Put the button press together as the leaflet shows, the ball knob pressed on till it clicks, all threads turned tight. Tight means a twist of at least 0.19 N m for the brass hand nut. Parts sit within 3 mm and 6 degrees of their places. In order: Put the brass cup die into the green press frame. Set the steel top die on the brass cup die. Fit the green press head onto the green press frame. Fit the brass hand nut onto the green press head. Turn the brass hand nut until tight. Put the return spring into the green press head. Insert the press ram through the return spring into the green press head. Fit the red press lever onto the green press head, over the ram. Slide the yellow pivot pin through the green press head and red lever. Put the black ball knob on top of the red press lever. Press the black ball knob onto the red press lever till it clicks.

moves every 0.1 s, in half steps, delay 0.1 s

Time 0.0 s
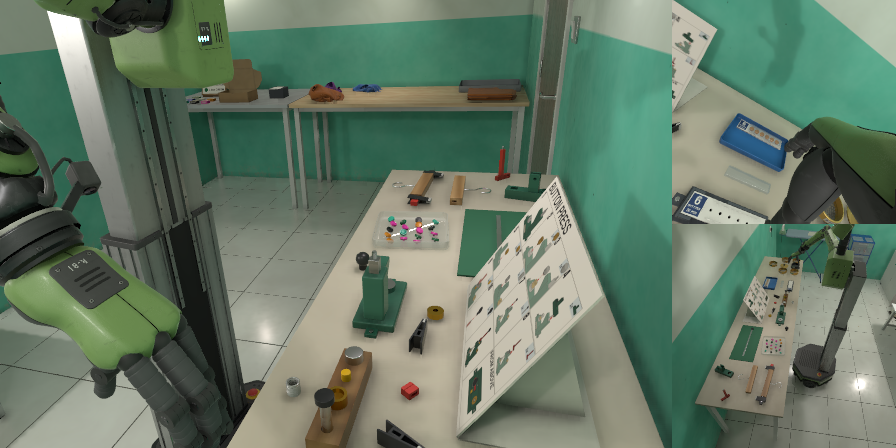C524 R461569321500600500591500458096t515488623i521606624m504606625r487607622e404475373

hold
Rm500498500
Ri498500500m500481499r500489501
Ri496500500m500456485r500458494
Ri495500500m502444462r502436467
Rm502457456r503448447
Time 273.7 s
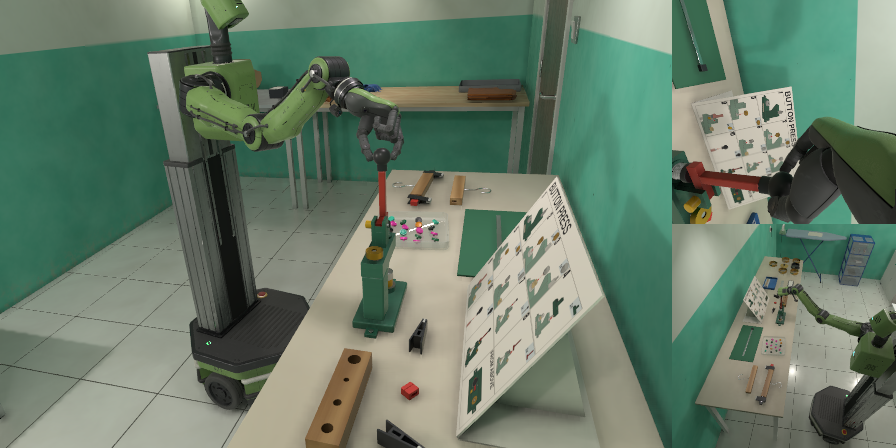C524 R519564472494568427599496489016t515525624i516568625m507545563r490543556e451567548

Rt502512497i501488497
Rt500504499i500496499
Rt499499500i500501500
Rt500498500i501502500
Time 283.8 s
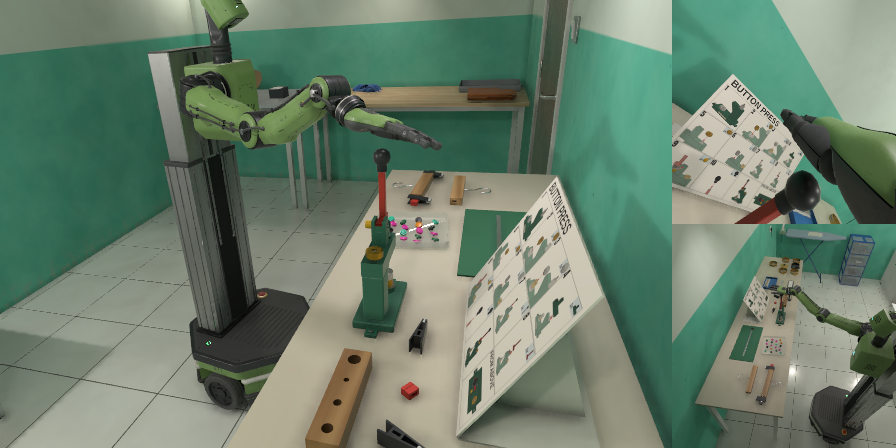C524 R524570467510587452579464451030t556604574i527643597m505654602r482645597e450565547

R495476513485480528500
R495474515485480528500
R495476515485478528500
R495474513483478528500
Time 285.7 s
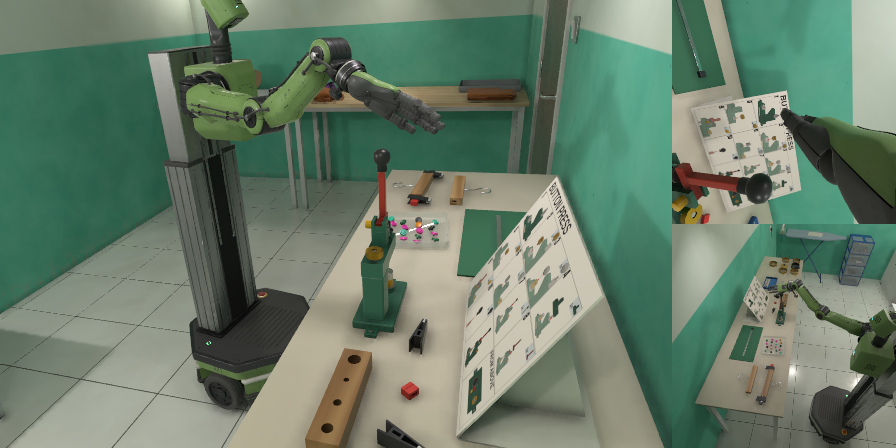C524 R520558472494571430600500491030t556604574i527643597m505654602r482645597e453557549

R500498500500500500500
hold
hold
Rt512490506i497495506m499491508r500498503
Rt522464522i493483516m499450524r501474518
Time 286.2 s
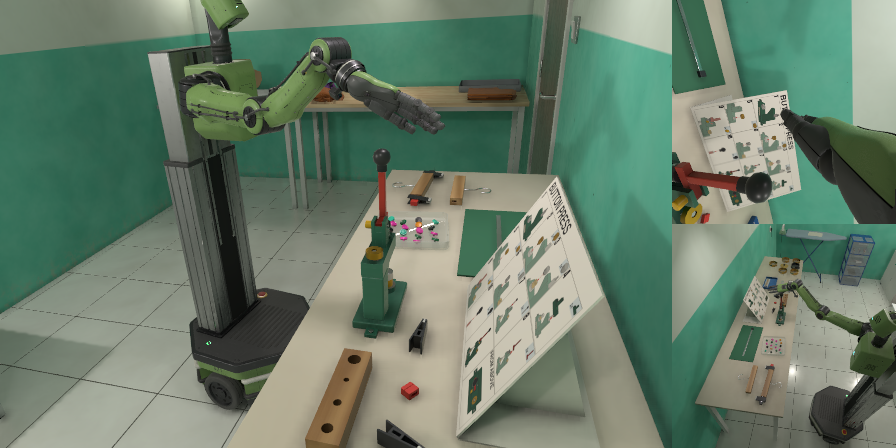C524 R520557472494571430600500491030t556604574i527643597m505654602r482645597e453557548

Rt512434540i490470523m500406506r505423517
Rt476413544i491468520m502404467r507401480
Rt446416530m503440453r506425451
Rt449445512i498489505m502481467r503469451
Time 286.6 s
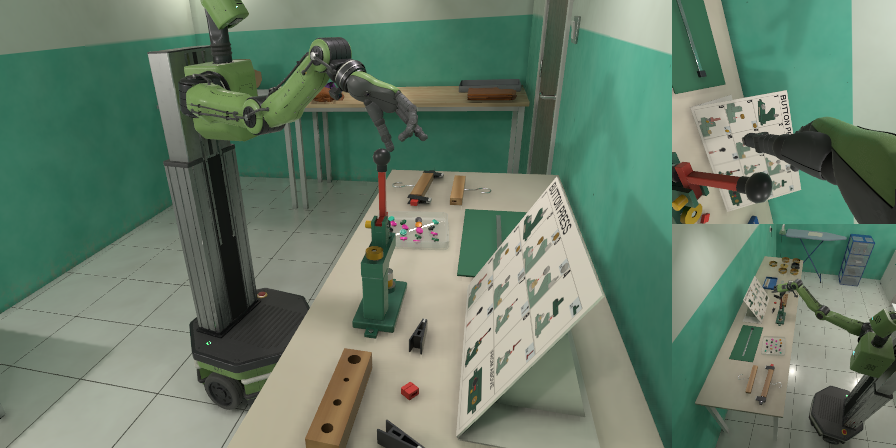C524 R520557472494571430600500491036t562531620i516612621m505551598r488554603e453557548

R500500502t470470499
Rt489488497m500499494
R500504502t492504500i500495502
R500512500t494511501i500488502
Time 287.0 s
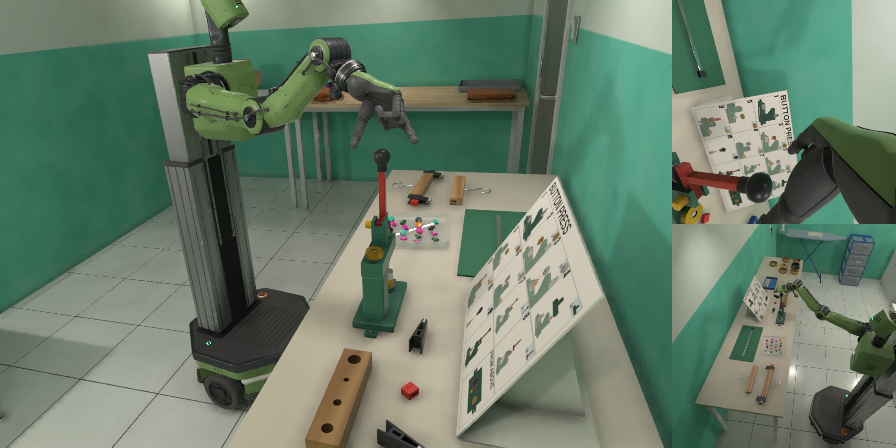C524 R520557472494571430600500491070t520489623i515604624m506544577r490540566e453557549

R500524500500502500500t496514501i500488501
R500532498t499511500i500488500
R500538498500502500500t500510499i500491499
R500534498500502500500t500510500i500489500
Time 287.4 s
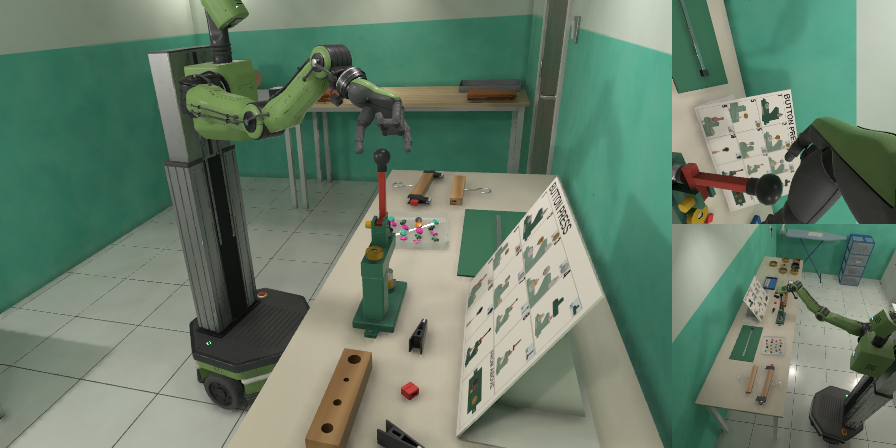C524 R520563472493571430600500490047t515504625i515590626m506543575r490540566e452562549

R500528500t500512500i500488500
R500514500t500503500i500497500
Rt500508499i500493499m500500498r500500498
Rt500502500i500496500m500500499r501500500
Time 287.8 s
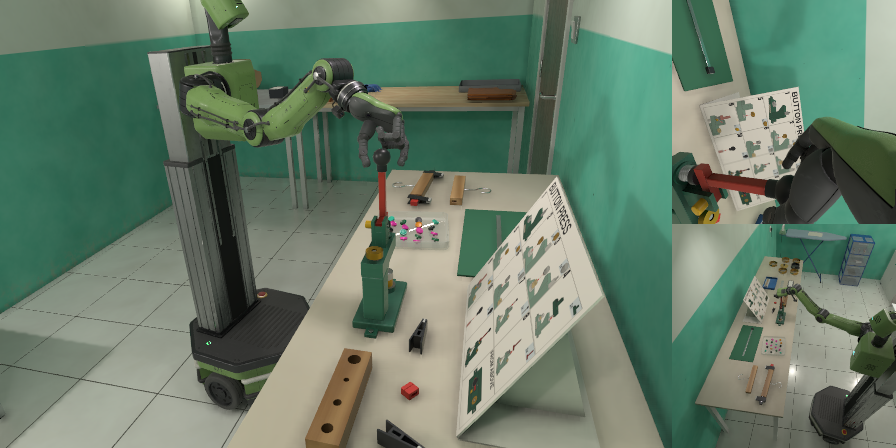C524 R520568471493571430599500489032t515514625i515580625m506543574r490540566e452565549

Rt500503500i500496500m500500501
Rt500501500i500498500m500500501r500500501
Rt500502500i500497500
Rt500504500i500496500
Rt500504500i500496500
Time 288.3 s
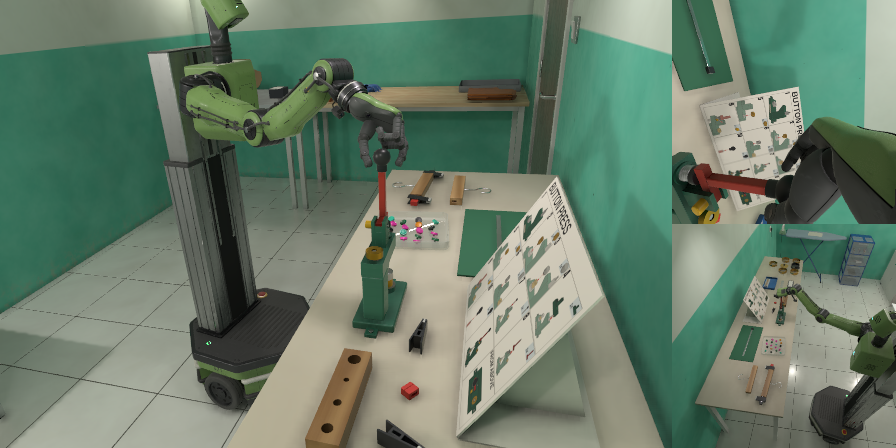C524 R520567471493571430599500489025t515518624i515574625m506543574r490540566e452564549

Rt500504500i500496500
Rt500504500i500496500
Rt500504500i500496500
Rt500504500i500496500
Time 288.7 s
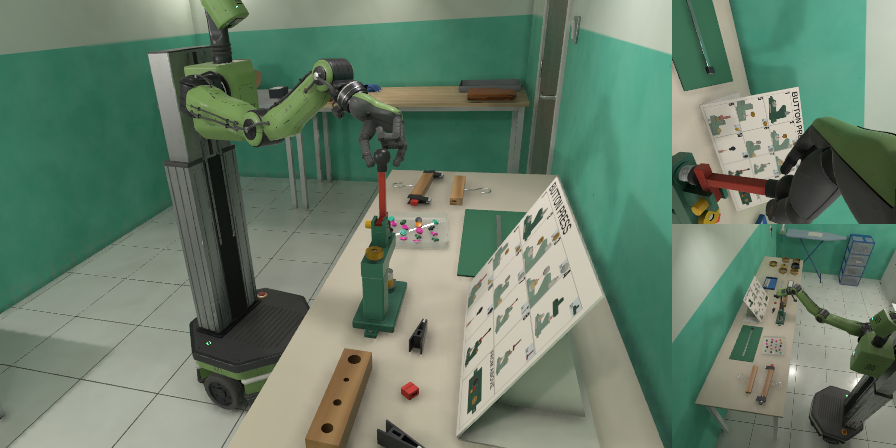C524 R520567471493571430599500489019t515522624i515570625m506543574r490540566e452564549

Rt500504500i500496500
Rt500504500i500496500
Rt500504500i500496500
Rt500505500i500495500
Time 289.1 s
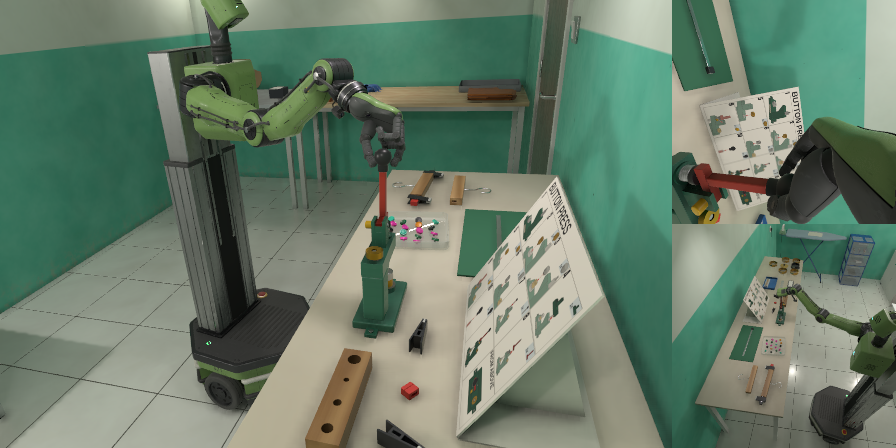C524 R520567471493571430599500489012t516527624i516565625m506543574r490540566e452564549

Rt500502500i500498500
Rt500504499i500496499m500500498r500500498
Rm500500497r500500497
Rt500507498i501493498m500500497
Ri501494499m500500497r500500497
Rm500500497r500501498
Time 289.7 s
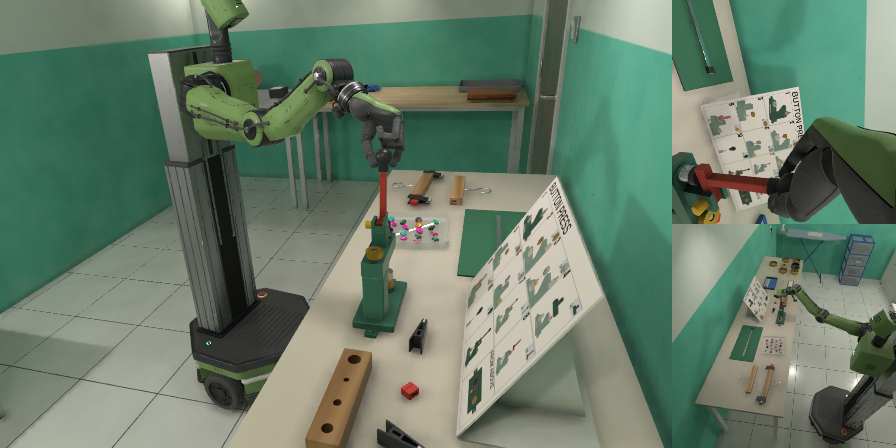C524 R520568471493571430599500489010t516529624i516564626m506544570r490540562e452564549

Rr500501498
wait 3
R500496502
hold
hold
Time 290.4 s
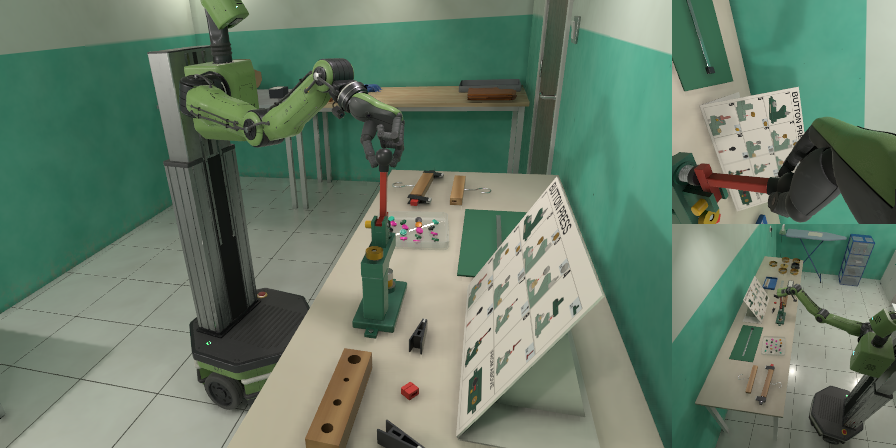C524 R520568471493571430599500489010t516529624i516564626m506544569r490541561e452564549

R498498502t499505499m500500499
hold
hold
R500496500
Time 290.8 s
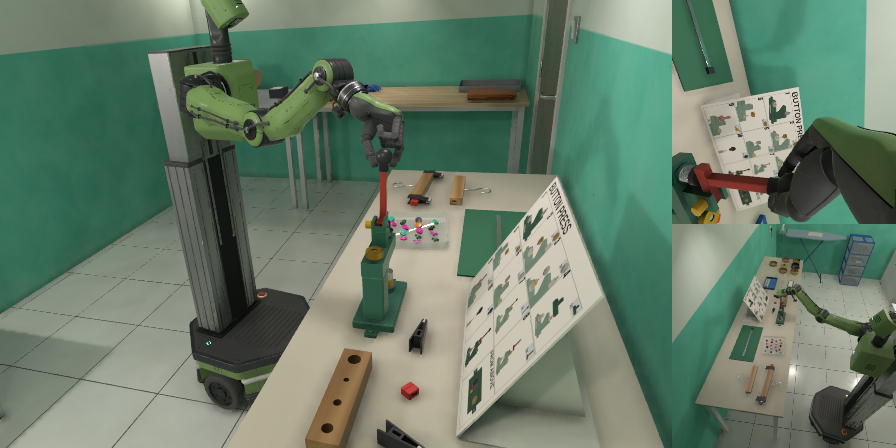C524 R520568472493571430599500489010t516529624i516563626m506544568r490541561e452565549

hold
R500494502
R498494502
R500492502
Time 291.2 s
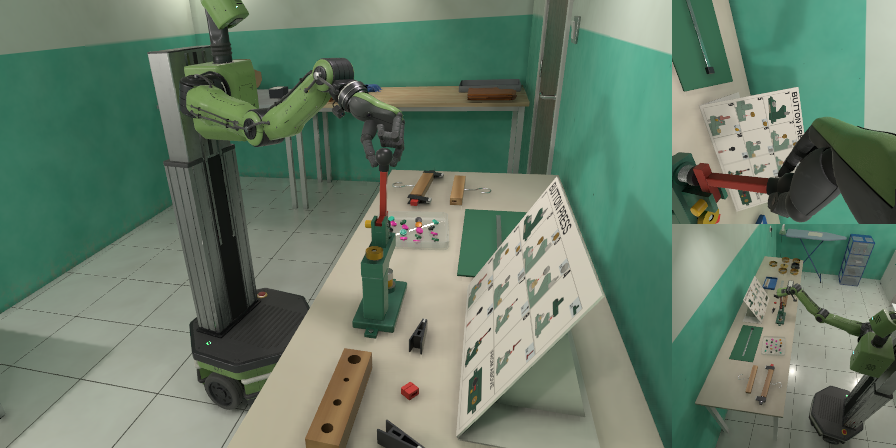C524 R520567471493571430599500489010t516528624i516563626m506544568r490541561e452564549

R500492502
R498492502
R498492504
hold
hold
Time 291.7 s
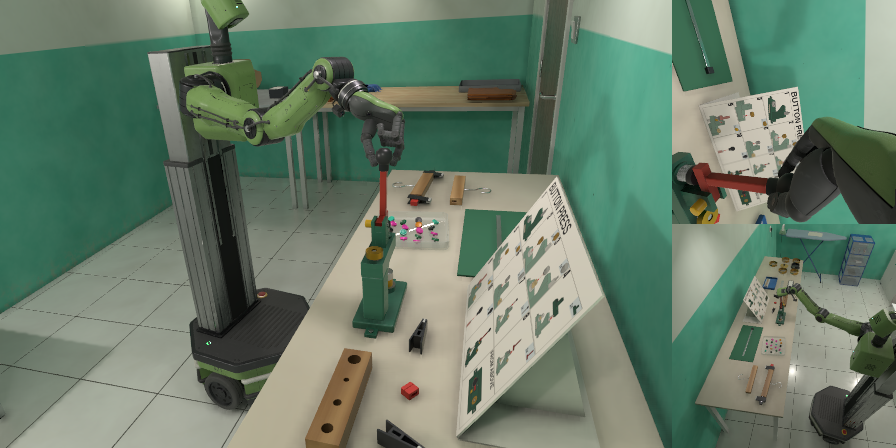C524 R520567471493571430599500489010t516528625i516563626m506544568r490541561e452564549

R498492504t499503499i500497499
Rt499500500i499500500
Rt500499500i500502500
Rt500498500i500503500
Rt499497500i500504500
Rt499493499i500508499m500500502r500500501
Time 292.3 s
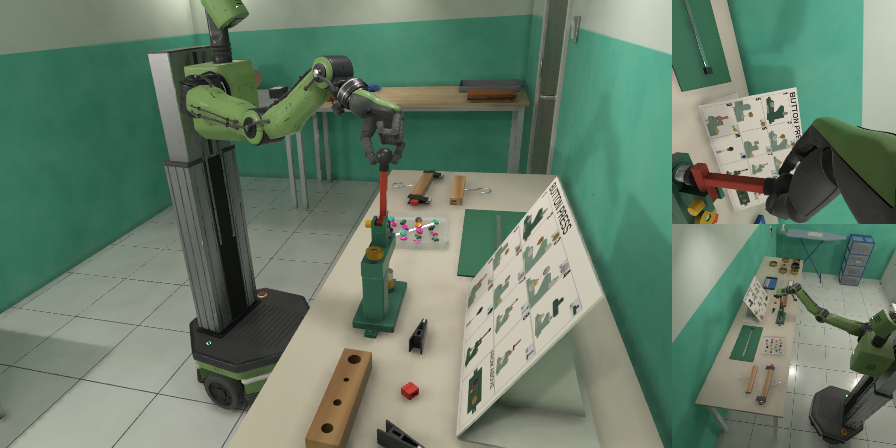C524 R520566472493571430599499490016t517524625i516567626m506544568r490541561e452563549

R500502500t498484499i499517499m500499503r500499503
Rt498481499i499518499m500499504r500499504
Rt499490500i500510500m500500504
Rt500499500i500501500r500500502
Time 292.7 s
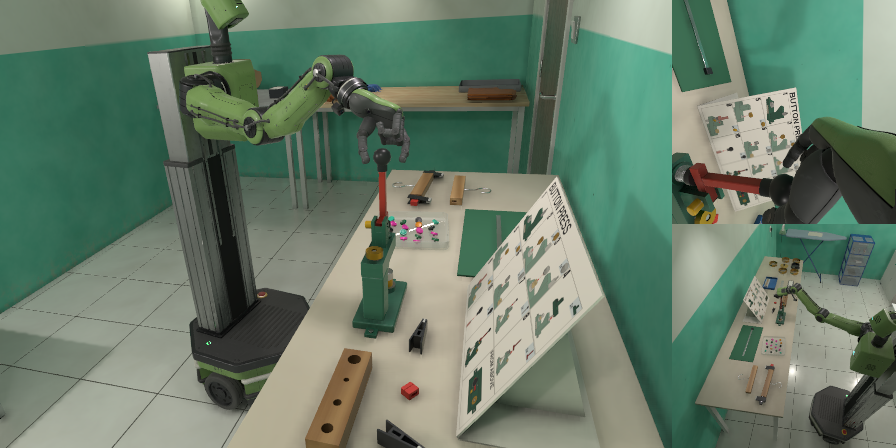C524 R520566471493571430599500490041t515507624i515585625m506543572r490540565e452563549

Rm500501502
Rt500503500r500500501
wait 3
R499486508
R496472519500498500500
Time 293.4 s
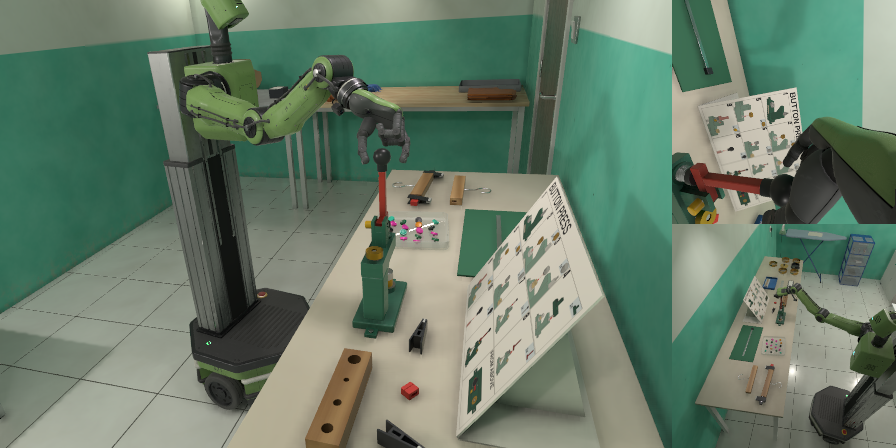C524 R520565472493571430599500490037t515511624i515583625m506544574r490540566e452563549

R491458533
R484454544
R473456553
R462464558
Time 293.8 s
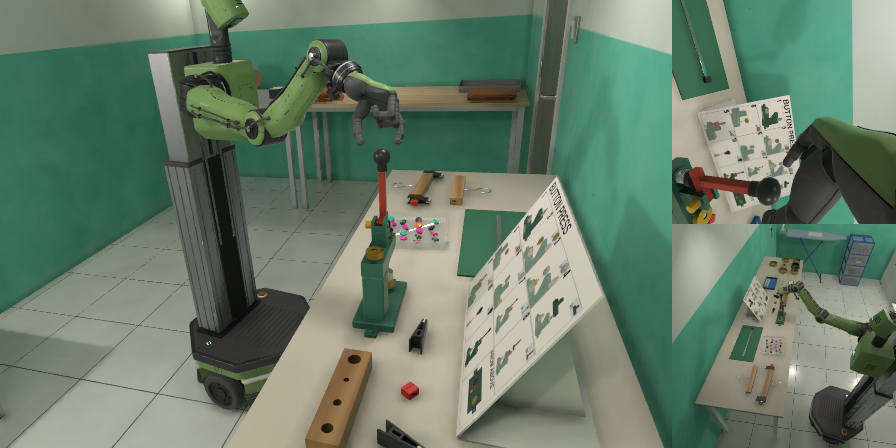C524 R517556480494571430600499491037t515511624i515583625m506544574r490540566e453566550

R452472563
R446480566500502500500
R440490564500504500500
R440494562
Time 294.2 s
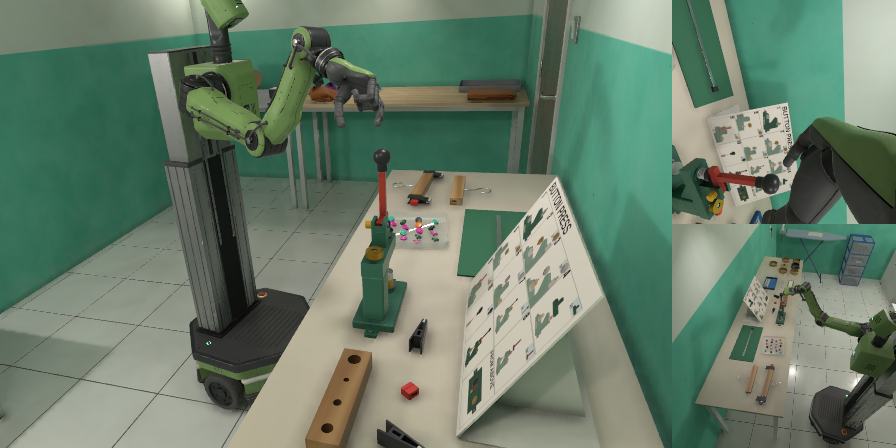C524 R507551494493570429599499490037t515511624i515583625m506544574r490540566e451574551

R451498547502504502500
R465500532
R482502516
hold
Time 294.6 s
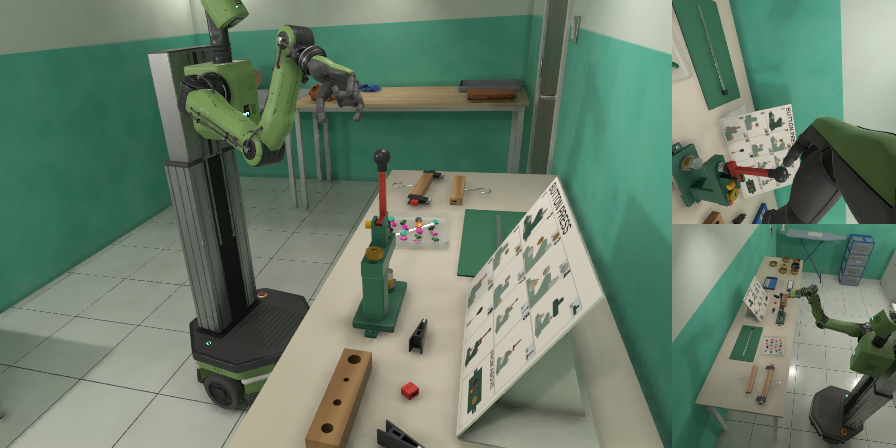C524 R499551502492571430599499488037t515511624i515583625m506544574r490540566e449579551

hold
hold
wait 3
R502500498
hold
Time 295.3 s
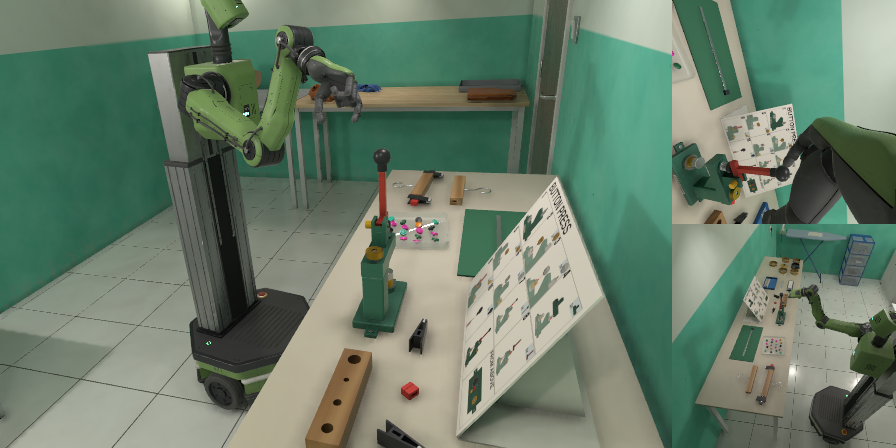C524 R499551502492571430599500488037t515511624i515583625m506544574r490540566e449578551

hold
hold
hold
hold
